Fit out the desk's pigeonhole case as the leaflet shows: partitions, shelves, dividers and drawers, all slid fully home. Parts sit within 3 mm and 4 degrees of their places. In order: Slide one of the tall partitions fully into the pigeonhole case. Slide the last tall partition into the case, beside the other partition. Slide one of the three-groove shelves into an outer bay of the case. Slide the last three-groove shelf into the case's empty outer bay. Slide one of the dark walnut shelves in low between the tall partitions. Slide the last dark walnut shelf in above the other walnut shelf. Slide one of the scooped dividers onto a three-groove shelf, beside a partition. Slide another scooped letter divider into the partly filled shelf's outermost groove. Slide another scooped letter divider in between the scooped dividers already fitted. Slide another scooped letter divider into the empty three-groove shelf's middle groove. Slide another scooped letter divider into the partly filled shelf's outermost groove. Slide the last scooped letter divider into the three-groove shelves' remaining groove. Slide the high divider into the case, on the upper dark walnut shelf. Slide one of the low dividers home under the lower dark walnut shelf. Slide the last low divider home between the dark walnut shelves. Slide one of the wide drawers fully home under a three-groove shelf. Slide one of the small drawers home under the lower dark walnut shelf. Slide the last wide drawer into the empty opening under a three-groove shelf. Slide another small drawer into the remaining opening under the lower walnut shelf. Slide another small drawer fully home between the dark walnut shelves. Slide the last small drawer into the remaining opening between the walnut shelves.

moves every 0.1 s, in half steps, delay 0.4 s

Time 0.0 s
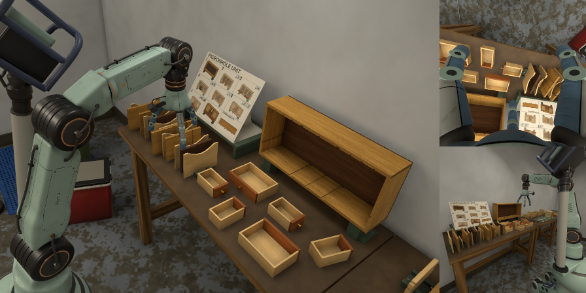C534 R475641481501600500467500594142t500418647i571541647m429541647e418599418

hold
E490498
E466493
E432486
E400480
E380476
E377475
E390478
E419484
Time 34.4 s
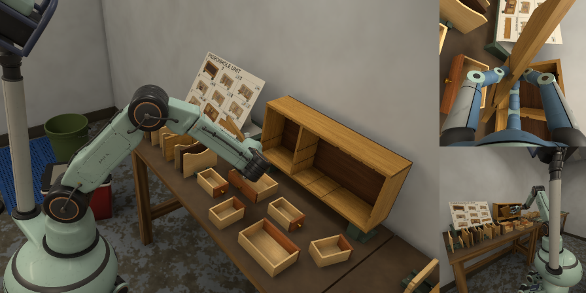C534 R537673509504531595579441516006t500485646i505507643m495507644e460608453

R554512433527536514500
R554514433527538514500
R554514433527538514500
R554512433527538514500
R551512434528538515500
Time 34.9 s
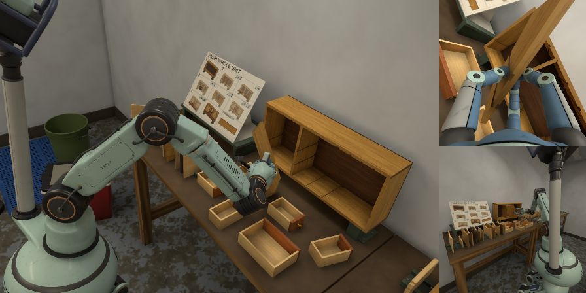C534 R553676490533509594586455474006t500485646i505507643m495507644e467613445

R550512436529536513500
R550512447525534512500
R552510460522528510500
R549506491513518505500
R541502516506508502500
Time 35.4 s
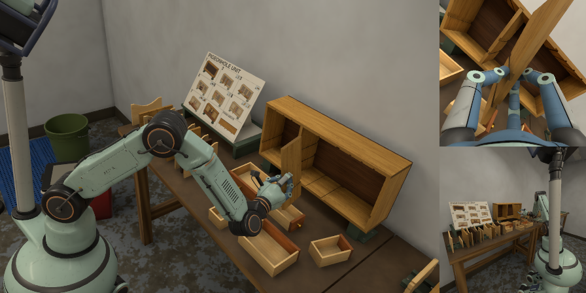C534 R569679471564494577574479436006t500485646i505507643m495507644e472619440

R523500519
hold
hold
hold
hold
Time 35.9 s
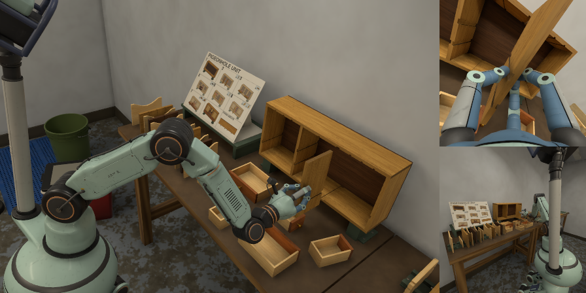C534 R582681463579488560560496420006t500485646i505507643m495507644e476624441

R499498502
hold
R499498502
R499498502
hold
hold
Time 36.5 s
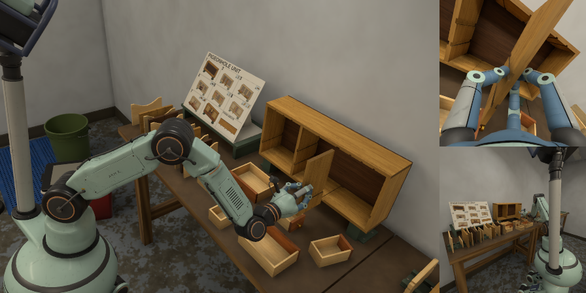C534 R583681464579488560560496420006t500485646i505507643m495507644e476625441

R503498503
R508500507502498501500
R510500508
R512500509502500501500
R510500508502500501500
R508500507
R507500505
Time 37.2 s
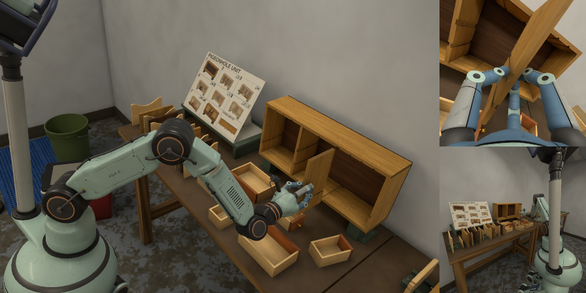C534 R584681465578488561561497421006t500485646i505507643m495507644e477625442

R505500504502500501500
hold
hold
hold
hold
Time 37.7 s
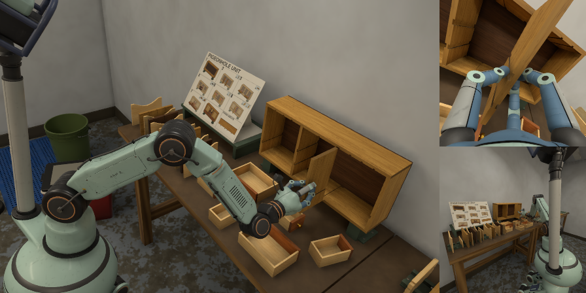C534 R587681467578488561561498421006t500485646i505507643m495507644e478626443

hold
R500500500
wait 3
R506498502
R512498507
R513500511
R513500511
hold
hold
R500498500
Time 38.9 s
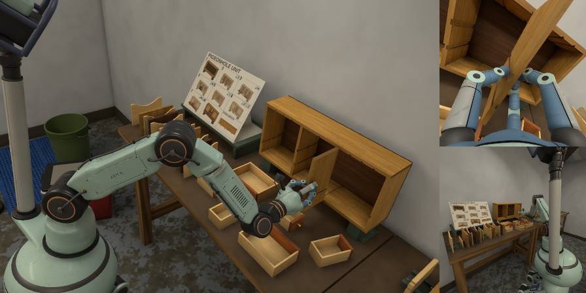C534 R588681468578489561561499421006t500485646i505507643m495507644e478627443

R500498500
R503498503
R517500513
R532500523
R542500529
R545498532
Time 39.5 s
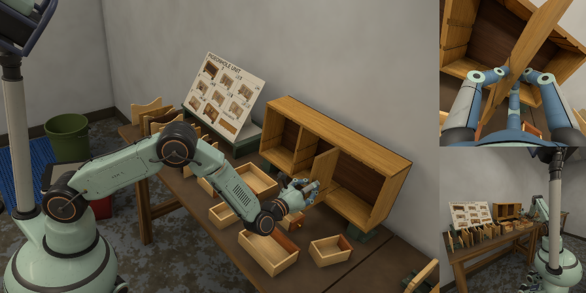C534 R590681470578489561561499421006t500485646i505507643m495507644e479628444

R547498535
R547500535
R545500534
R541500528
R528500522
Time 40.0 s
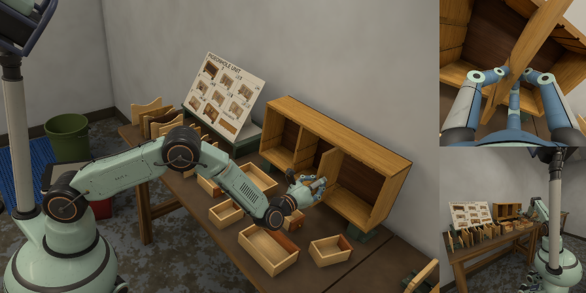C534 R599681476578489561561499421006t500485646i505507643m495507644e482634446

R520498514
R515498510
R514500509
hold
R503498503
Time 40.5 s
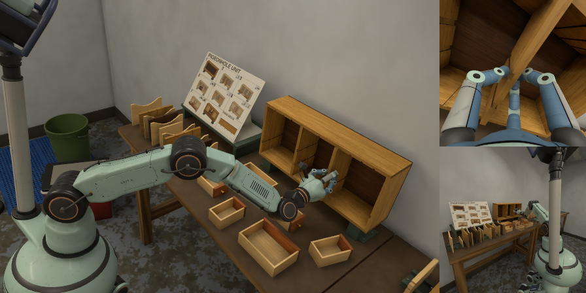C534 R610681484578488561561499421006t500485646i505507643m495507644e486644449

hold
hold
R502498501
R501500498t500519490i484488488m516487487
Rt500507497i494496496m506495496
Rt500499500i501500500m499500500
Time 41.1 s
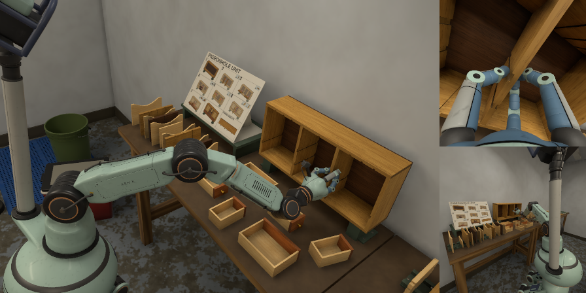C534 R612681486578488561561499421006t500485646i505507643m495507643e487646450

Rt500497500i503502500m498502500
Rt500496499i504502500m496502500
Rt500493499i509503501m490504501
Rt500493500i510503503m489503502
Rt500497500i509502502m491502502
R497500497i506501502m494501501
R479500483t500501500m497500501
